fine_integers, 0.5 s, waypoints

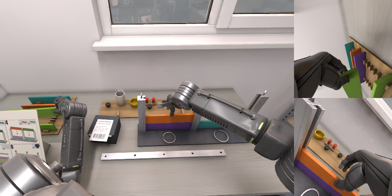R 544 188 146, 2 1 -100, 82 57 2, 27, tips 12 19 105, 20 59 105, 6 59 105, -8 34 55, -18 32 50. L 288 653 119, -50 74 -45, -83 -56 0, 2, tips 12 -31 104, 19 -46 105, 5 -47 105, -9 -35 47, -18 -35 43. Base. Head 32 41. Camera 124 47 604, 63 40 -66, 53 -85 0
54442,18815,14560,14404,27728,241,2736,1229,1938,10465,2002,5941,10549,573,5927,10520,-836,3385,5530,-1761,3236,4965,28804,65331,11914,-20571,10897,12624,248,1228,-3149,10359,1932,-4642,10493,528,-4673,10521,-853,-3533,4723,-1848,-3525,4300,0,0,0,5600,7225

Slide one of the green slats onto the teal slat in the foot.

55192,16624,17377,12962,28130,266,2743,1243,1932,10466,1999,5948,10547,570,5934,10517,-839,3400,5538,-1733,3240,4977,29911,64747,15477,-19209,10735,13424,0,1865,-6834,7942,1562,-2634,9403,356,-2674,9211,-912,-3594,4726,-1803,-3453,4347,0,-7,2,5598,7225
